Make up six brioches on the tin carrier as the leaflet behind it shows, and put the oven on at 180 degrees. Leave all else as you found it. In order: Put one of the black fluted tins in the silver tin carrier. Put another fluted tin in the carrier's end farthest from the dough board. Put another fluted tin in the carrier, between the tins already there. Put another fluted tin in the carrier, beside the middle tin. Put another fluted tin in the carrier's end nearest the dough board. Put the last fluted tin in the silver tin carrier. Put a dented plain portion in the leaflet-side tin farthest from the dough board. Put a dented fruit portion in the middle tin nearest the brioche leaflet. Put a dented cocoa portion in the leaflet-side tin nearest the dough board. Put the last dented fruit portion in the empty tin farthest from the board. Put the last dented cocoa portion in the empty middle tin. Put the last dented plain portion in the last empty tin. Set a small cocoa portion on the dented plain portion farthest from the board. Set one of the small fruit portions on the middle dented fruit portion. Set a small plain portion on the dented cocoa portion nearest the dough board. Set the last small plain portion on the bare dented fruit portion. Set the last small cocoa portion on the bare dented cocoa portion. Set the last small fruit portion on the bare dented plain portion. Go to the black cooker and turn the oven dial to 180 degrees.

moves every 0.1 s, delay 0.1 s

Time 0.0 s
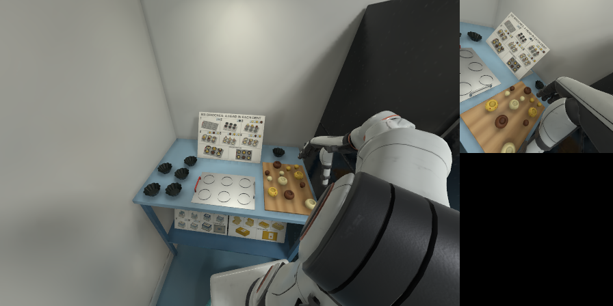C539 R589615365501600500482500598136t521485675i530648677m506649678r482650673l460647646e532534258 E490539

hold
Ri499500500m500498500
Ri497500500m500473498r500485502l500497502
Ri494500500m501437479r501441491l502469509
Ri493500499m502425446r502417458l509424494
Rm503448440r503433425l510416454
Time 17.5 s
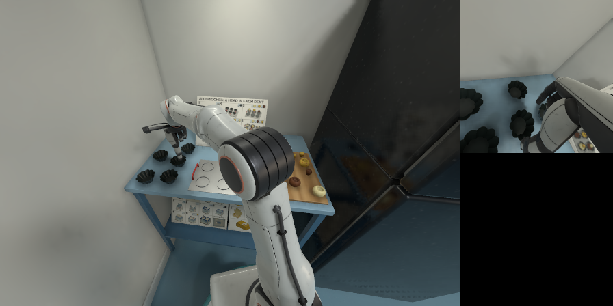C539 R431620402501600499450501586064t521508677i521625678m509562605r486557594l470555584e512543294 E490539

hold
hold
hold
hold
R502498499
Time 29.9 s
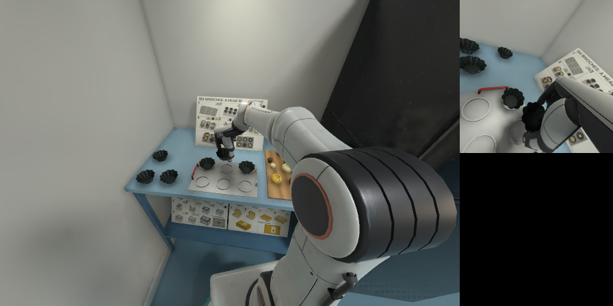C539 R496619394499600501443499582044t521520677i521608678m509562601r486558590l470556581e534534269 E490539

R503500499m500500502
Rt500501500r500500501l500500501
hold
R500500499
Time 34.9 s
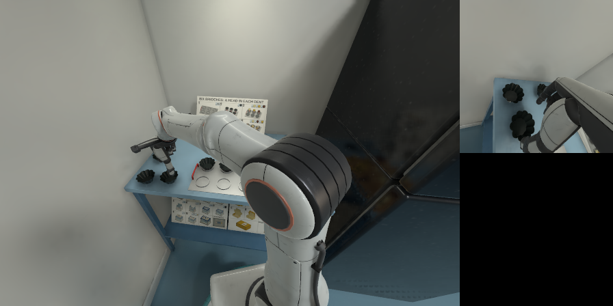C539 R427620374500600500432500573063t521509677i521624678m509562605r486557594l470556584e521536278 E490539

R503514497
R503521497
R503524497501501501500
R502524497
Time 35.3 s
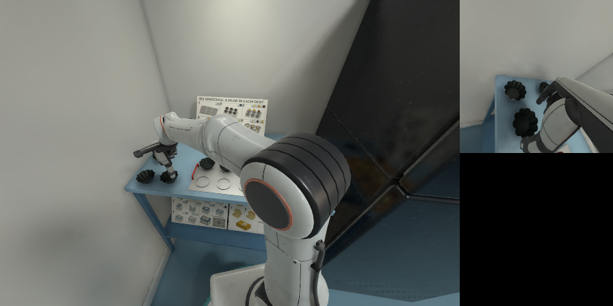C539 R428627373500600500432500574063t521509677i521624678m509562605r486557594l470556584e520536278 E490539

R502521498t500502500i500499500
R502517499500500500500t500508500i500494500
R502512499t500511500i500490500
R501505499t500511500i500490500
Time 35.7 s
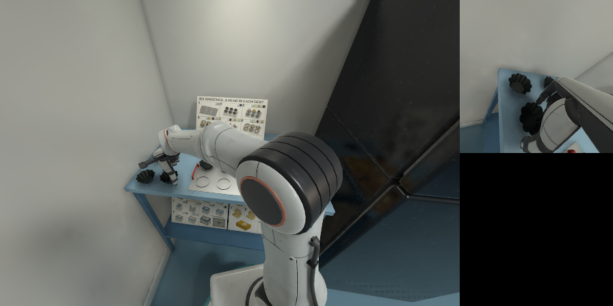C539 R428636373500600500433500574056t522514677i521620678m509562605r486557594l470556584e519537280 E490539

Rt500508500i500490500
R501498500t500502499i501497499m500500499r500500499l500500499
Rt499499500i500498500m500500501r499500500l500500501
Rt499500500i500497500l501500500
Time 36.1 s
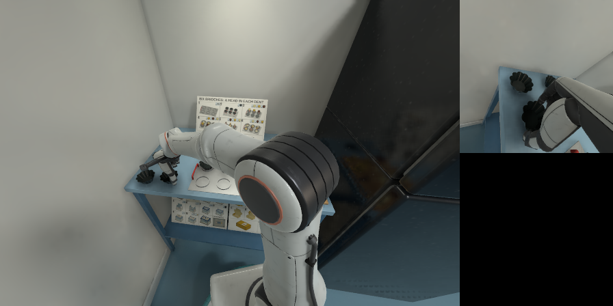C539 R428637373500600500433500574043t522522677i521611678m509562605r486557594l470556584e519537280 E490539

Rt500502500i500495500m500500497r500500497l500500498
R501497499t500504499i500494499m500499495r500500496l501500496
R501489499t500505499r500500496
R501479500m500500496r500501496l501501497
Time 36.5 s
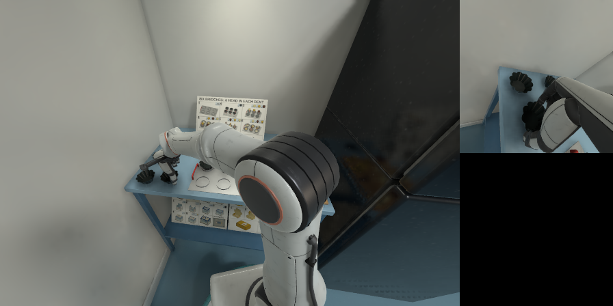C539 R428636372500600500433500574042t521522676i521608678m509561601r486557590l470556581e519537279 E490539

R502466500
R504456499m500501497l500501498
R518459497
R533470496
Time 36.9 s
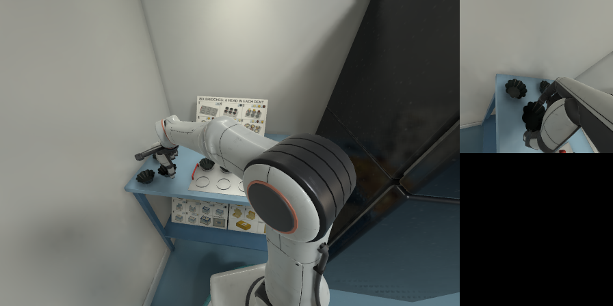C539 R430621372499600501433499574041t521522676i521608678m509562597r486558587l470557579e524535275 E490539

R544485496
R551497495
R553504494499501499500
R554504494
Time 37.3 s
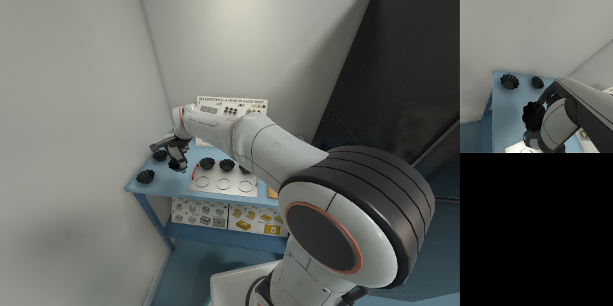C539 R449616371499600501433499574041t521522676i521608678m509562597r486558587l470557578e534534264 E490539

R554504494499501499500
R553504495
R553504495
R552504495499501499500
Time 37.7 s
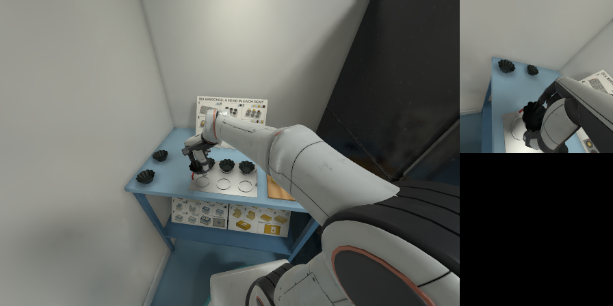C539 R469618369499600501434499575041t521522676i521608678m509562597r486558587l470557578e538534255 E490539

R546503495
R539503495
R528503497
R518502498
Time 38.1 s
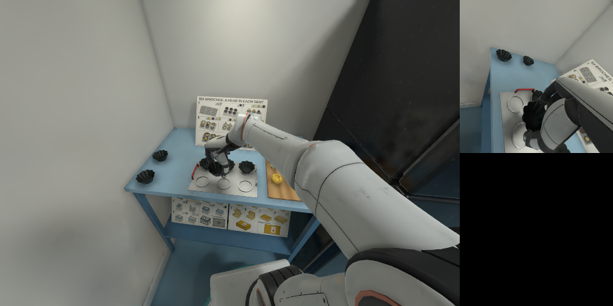C539 R491619367498600500435499576041t521522676i521608678m509562597r486558587l470557578e538535246 E490539

R510501499
hold
hold
hold
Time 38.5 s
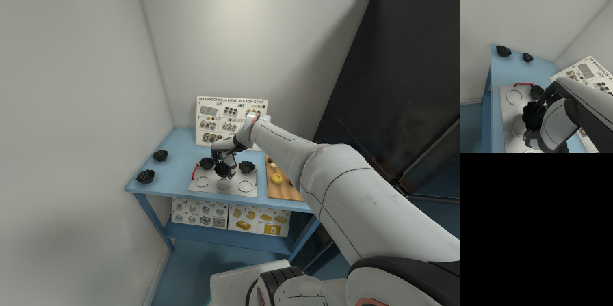C539 R494620367499600500435500576041t521522676i521608678m509562597r486558587l470557578e538535246 E490539

hold
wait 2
R501500501
hold
hold
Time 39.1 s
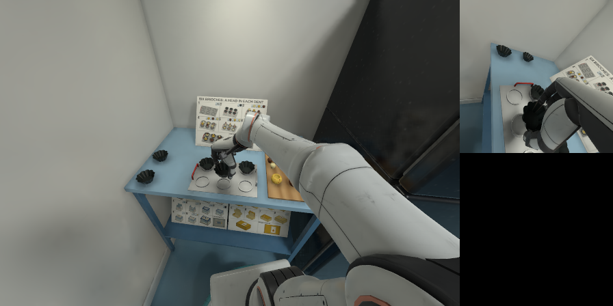C539 R494620367500600500435500576041t521522676i521608678m509562597r486558587l470557578e538535246 E490539

hold
R500506499
R499515498501501500500
R499524498
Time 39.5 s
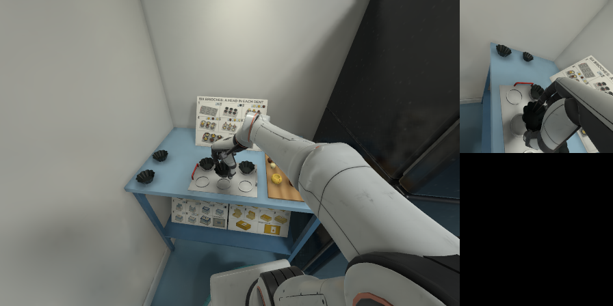C539 R494622367500600500435500576041t521522676i521608678m509562597r486558587l470557578e538535247 E490539

R499527498
R500526498
R500521499
R501516499
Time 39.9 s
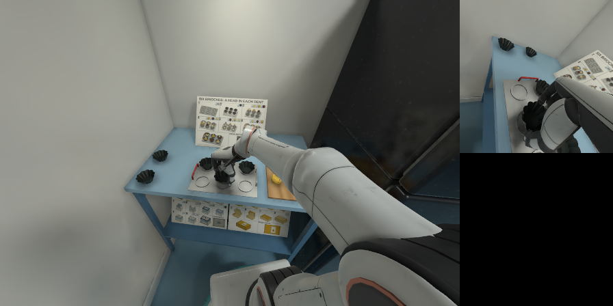C539 R493633366500600500435500576041t521522676i521608678m509562597r486558587l470557578e537535250 E490539

R501511499t500502500i501497500
Rt500501500i500499500
Rt500499500i500501500
Rt500498500i500502500
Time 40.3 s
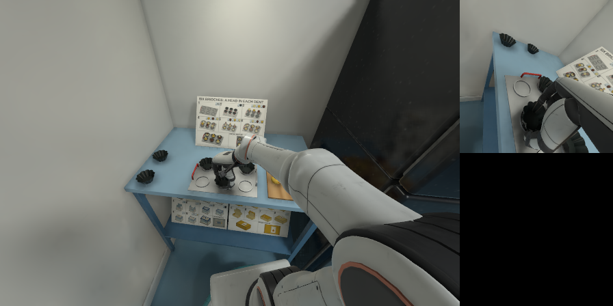C539 R493637366500600500435500576041t521522676i521608678m509562597r486558587l470557578e537534251 E490539

Rt500497500i500503500
Rt500497500i500503500
Rt500495500i500506500m500500501r500500501l500500501
Rt501491500i500511500m500500505r500500503l500500502
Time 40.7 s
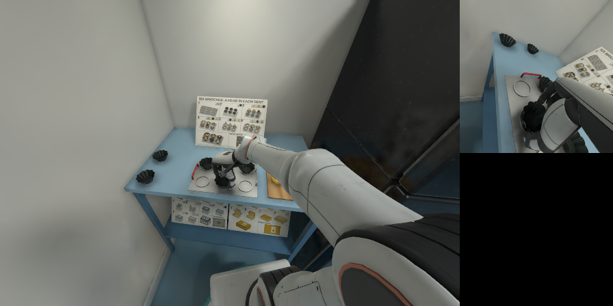C539 R493637366500600501435499576046t521520676i521611678m509562597r486558587l470557578e537534251 E490539

Ri500509500m500500506r500499504
R500500500m500500505r500500503l500500502
Rm500500503r500500503l500500502
Rm500500502r500500503l500500502
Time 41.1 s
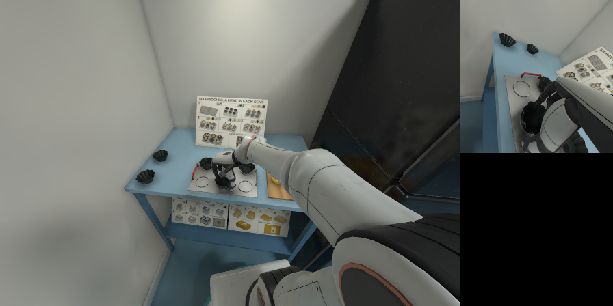C539 R493637366500600500435500576059t522511676i521621678m509562603r486557591l469557581e537534251 E490539

Rl501500502
Rl501499501
Rl501499501
Rl500499501
hold
R501498500
R501491500
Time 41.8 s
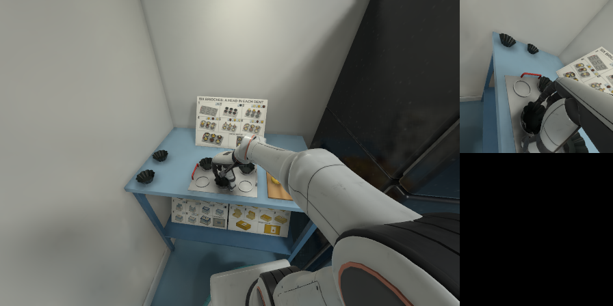C539 R493637366500600500435500576060t521511676i521621678m509562605r486557594l469556584e537534251 E490539

R500481500
R500468499
R498460500t500499500i500502500
R487460501499501500500t500498500i500503500
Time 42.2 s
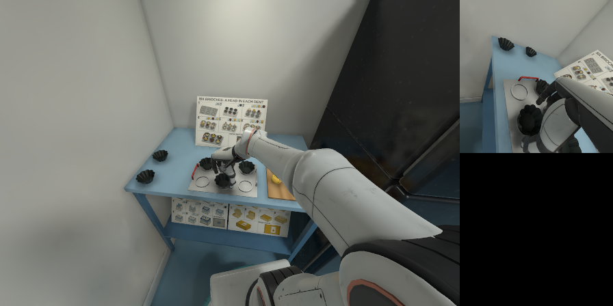C539 R493627366500600501435499576060t522511676i521621678m509562605r486557594l469556584e538535246 E490539

R474467503
R461482504499501499500
R454496504499502499500
R450502504500503500500
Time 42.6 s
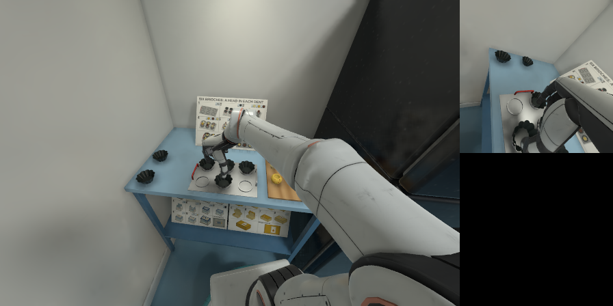C539 R483616367500600500437500577063t521509676i521624678m509562605r486557594l469556584e539535249 E490539

R450503504501503501500
R450503504501502501500
R451502504501502501500
R450502503501503502500
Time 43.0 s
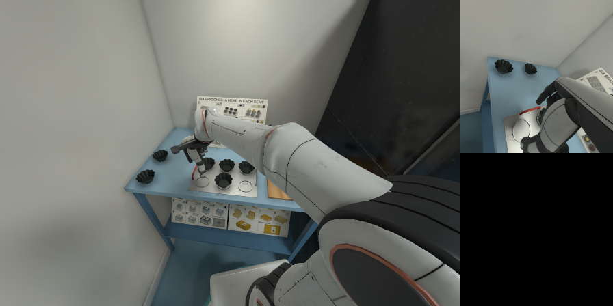C539 R458617369502600499440502580063t521509676i521624678m509562605r486557594l469556584e535534262 E490539

R450503503501503502500
R450503504500502501500
R450503505500502501500
R450503504501502501500
